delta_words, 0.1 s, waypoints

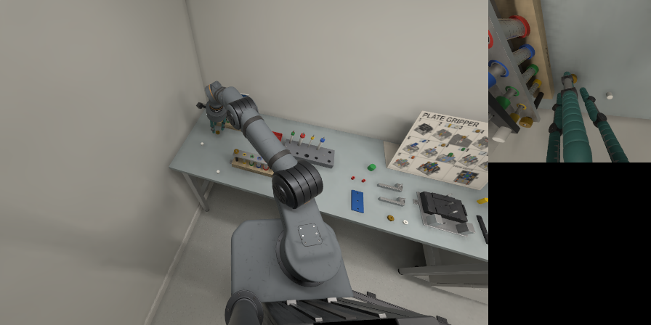R -155 774 730, -12 96 24, 40 27 -87, 46. Camera 825, 0 84 54, 100 0 0

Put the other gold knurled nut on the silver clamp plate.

R left 1 down 1 away 2 tipaway 0
